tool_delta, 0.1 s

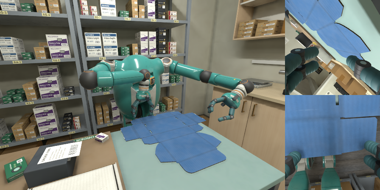R -11 360 757, -7 99 -13, -93 -11 -35, 92, tips 0 -55 145, 12 54 147, -12 54 146. L 351 302 606, -79 47 -38, 61 61 -51, 40, tips 0 29 145, 12 -28 147, -12 -28 146. Base. Camera 392, -1 30 95, 100 3 0

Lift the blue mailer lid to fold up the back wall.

R498498514500500500501t500500500i500500500m500500500 L499513511507485466501t500500500i500500500m500500500 B500500500
